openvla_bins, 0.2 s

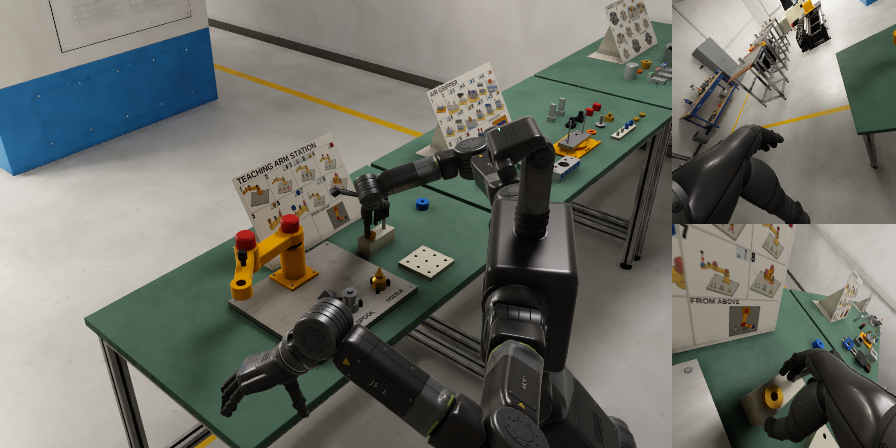R 105 12 2131, 3 84 54, 23 -53 82, 62, tips 15 8 124, 24 85 125, 6 85 125, -10 40 66, -21 39 60. L -110 295 1135, 3 85 53, 97 10 -22, 96, tips 15 12 123, 21 -106 124, 4 -106 125, -13 -107 122, -28 -104 102. Base. Camera 1234, -3 -85 -53

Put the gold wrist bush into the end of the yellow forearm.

127 128 127 128 128 128 165 128 128 128 128 128 128 128 128 128 128 128 128 128 128 128 128 128 128 128 128 128 255 128 128 128 128 128 128 128 128 128 128 128 128 128 128 128 128 128 128
